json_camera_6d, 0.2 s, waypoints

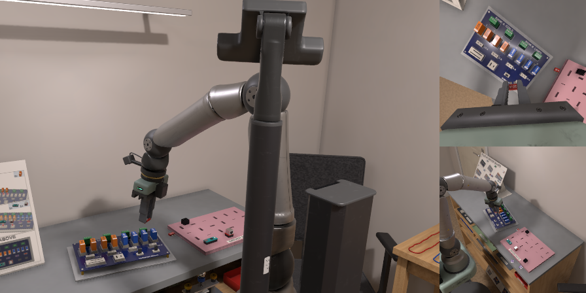R -210 198 1156, -20 93 31, 38 -22 90, 18. Base. Camera 625, 4 -97 -25
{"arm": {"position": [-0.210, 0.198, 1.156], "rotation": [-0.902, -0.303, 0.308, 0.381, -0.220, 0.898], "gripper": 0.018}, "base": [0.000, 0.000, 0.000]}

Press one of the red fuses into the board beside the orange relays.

{"arm": {"position": [-0.231, 0.199, 1.147], "rotation": [-0.997, -0.044, -0.062, -0.048, -0.260, 0.964], "gripper": 0.000}, "base": [0.000, 0.000, 0.000]}
